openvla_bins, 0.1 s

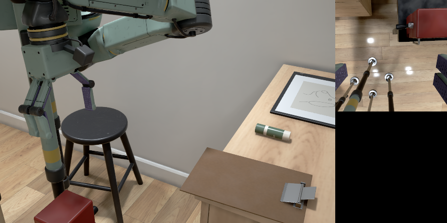R -183 17 676, 10 92 38, -51 37 -78, 113. Camera 1300, 1 -87 -49

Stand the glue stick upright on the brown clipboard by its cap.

148 123 137 127 130 124 207
